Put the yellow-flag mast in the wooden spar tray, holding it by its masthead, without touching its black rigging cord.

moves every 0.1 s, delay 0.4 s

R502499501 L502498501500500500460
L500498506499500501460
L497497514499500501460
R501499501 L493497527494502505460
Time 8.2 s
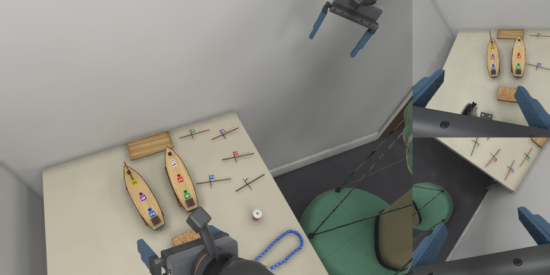C554 R584628416473596489411480541110e675489476 L481636292447564555585537538110e591683212

L489499540485503512467
L486502548478504516500
L485505549474506516500
L485509548471507515500e459493525
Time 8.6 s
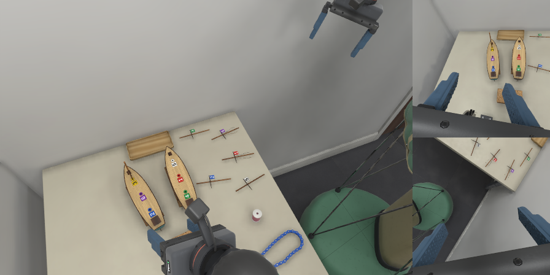C554 R584628416473596489411480541110e675489476 L480636298446565553584541535048e587681213

L485513547469507514500e456503536
L485516548469507511500
L484517547467507507500
L484520548465507504500
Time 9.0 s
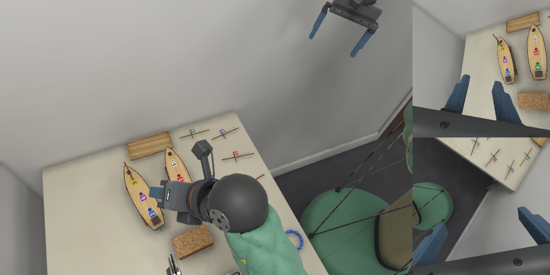C554 R584628417473596489411480541110e675489476 L473639319434567533573568508036e572672218

L485522546466507501500
L484525546466508498500
L482526543467508495500e462490552
L480529539467508492500e464486552
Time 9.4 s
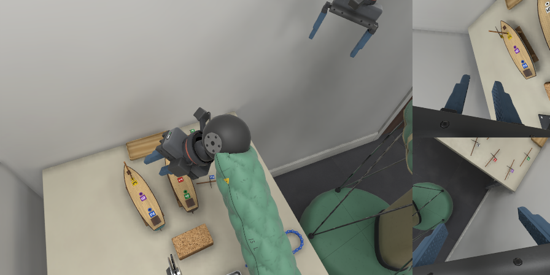C554 R584628417473596489411480541110e675489476 L466648339427568507562570465036e553671236

L477532535468508488500
L476534527472507487500
L475533516479506489500
L478528505486504491500
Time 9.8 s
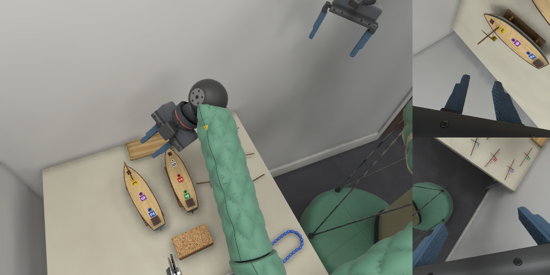C554 R584628417473596489411480541110e675489476 L458660358430569480558539429036e537666259

L485518498494502495500
L493509497e499500504
L499503498500501500500
hold
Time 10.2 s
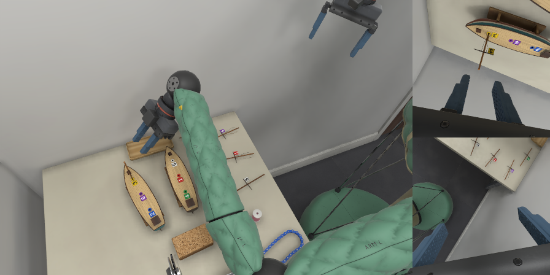C554 R584628417473596489411480541110e676489475 L447675366439569462555502417036e530663274

hold
L500498501
L498501499
L494506495
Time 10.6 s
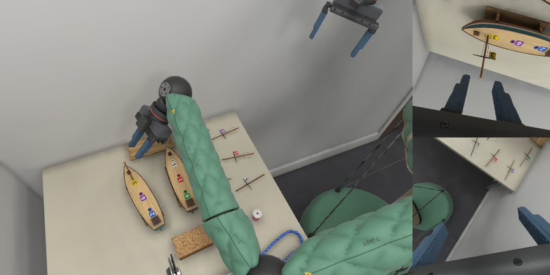C554 R584628416473596489411480541110e676488475 L445678365440570461554500416036e529663274

L489512491
L485516488500499501500
L485516488
L490511492
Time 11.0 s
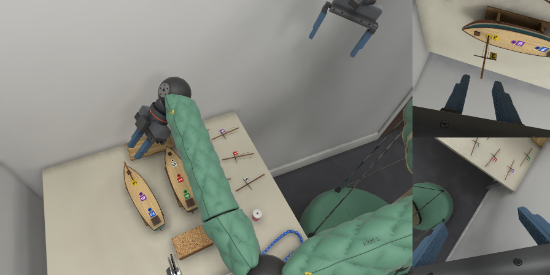C554 R584628417473596489411480541110e675489475 L443680365440570461554500416036e530663274

L495505496
hold
hold
hold
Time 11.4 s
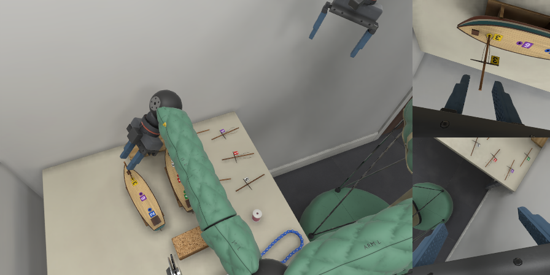C554 R584628416473596489411480541110e675489475 L436687360440570461555500416036e531665273

hold
hold
hold
L502497501
hold
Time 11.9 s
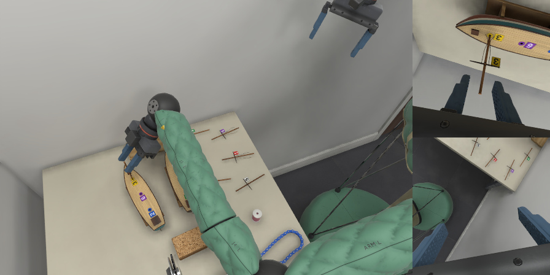C554 R584628417473596489411480541110e676489475 L436687359440569461555500416036e531666272

L502497501
hold
hold
L501498501500500500464
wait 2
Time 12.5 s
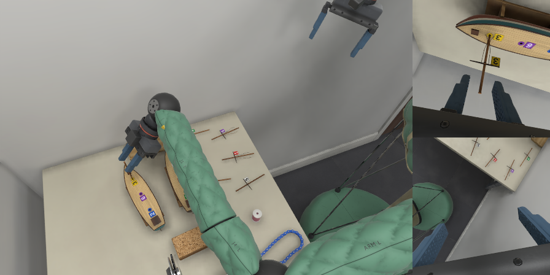C554 R584628417473596489411480541110e675489475 L436687360440569461555500416036e531666272

hold
hold
hold
hold
L502494500
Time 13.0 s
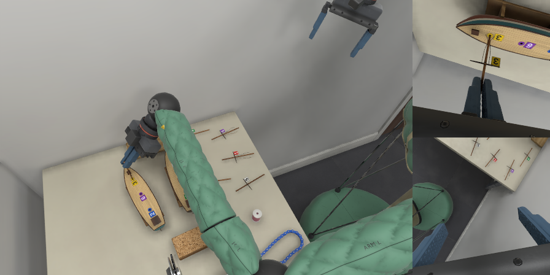C554 R584628417473596489411480541110e675489475 L436687360440570461555500416004e531666272

L502489500
L501479502498503499500e494489503
L501471504496507497500e492483503
L503471509489516492500e491479503
L504480514482526487500e490477504
L504487519478532485500e491478504
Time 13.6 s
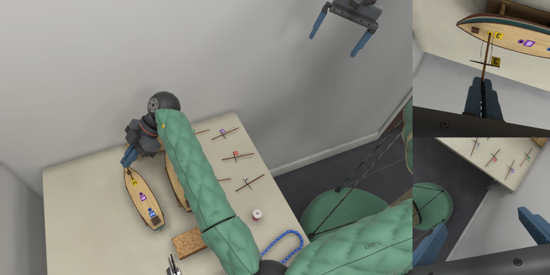C554 R584628417473596489411480541110e676489476 L436685360440570461554500416004e530663272

L505493521478533485500e492479505
L505497521478533486500e492480506
L505499521478534486500e493482506
L506499521477534487500e493483508
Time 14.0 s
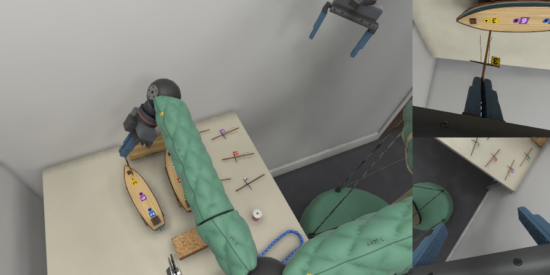C554 R584628417473596489411480541110e676489476 L437674364438570465525475406004e527653272

L505498522477534488500e493482509
L505500521477534489500e493483510
L505501521477534489500e494484509
L505501521477535489500e494484510
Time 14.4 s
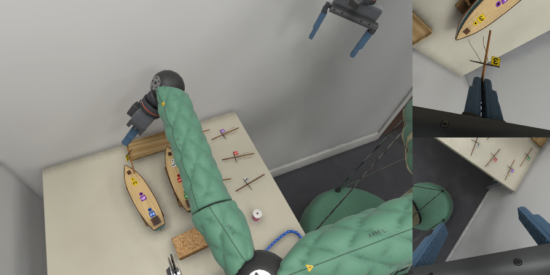C554 R584628417473596489411480541110e676489476 L439674373437572473471445422004e524644273

L505502520477535490500e494485511
L505505519477535492500e494486512
L505507519477535492500e495487511
L505509518476535493500e495488512
